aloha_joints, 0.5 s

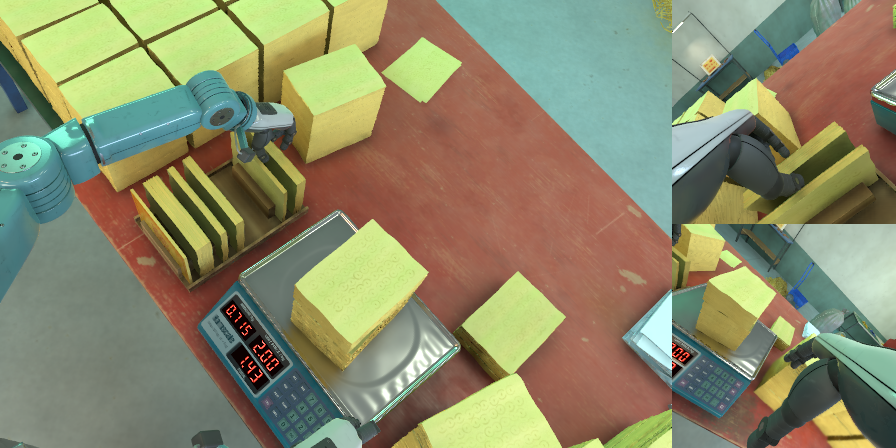R joints 116 24 -87 127 -106 96 -78, 405 -43 295, 0 0 -100, 100 0 0, 96, tips 15 -12 123, 21 106 124, 4 106 125. L joints 78 51 -69 57 74 -51 11, 654 453 129, 1 -8 -100, -99 -10 0, 16, tips 15 -25 125, 15 -69 125, 6 -43 74. Torso joints 299. Base. Camera 299 -66 1075, 34 31 -89, 82 -56 12
[1.363, 0.896, -1.199, 0.987, 1.295, -0.891, 0.201, 0.17, 0.015, -0.025, 0.125, 0.015, -0.069, 0.125, 0.006, -0.043, 0.074, 2.031, 0.415, -1.527, 2.220, -1.854, 1.677, -1.358, 1.00, 0.015, -0.012, 0.123, 0.021, 0.106, 0.124, 0.004, 0.106, 0.125, 0.299, 0.000, 0.000, 0.000]

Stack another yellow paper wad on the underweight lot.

[1.353, 0.892, -1.198, 0.981, 1.293, -0.881, 0.199, 0.00, 0.017, -0.049, 0.118, 0.018, -0.047, 0.119, 0.006, -0.043, 0.072, 2.031, 0.415, -1.527, 2.220, -1.854, 1.676, -1.358, 1.00, 0.015, -0.012, 0.123, 0.021, 0.106, 0.124, 0.004, 0.106, 0.125, 0.299, 0.000, 0.000, 0.000]
